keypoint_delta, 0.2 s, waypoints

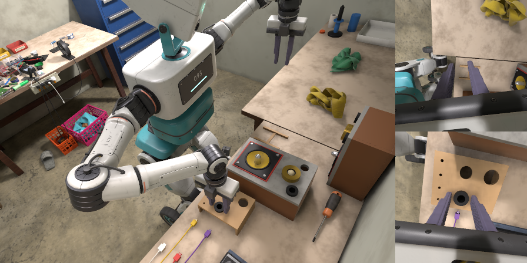R -24 781 401, 0 100 0, 83 0 -56, 46. L 267 557 888, 0 100 0, 89 0 -45, 31. Base. Camera 853, -9 72 69, 99 12 0

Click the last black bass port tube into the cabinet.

R499505499502499500502499500 L500500500500499499500499499 B500500500
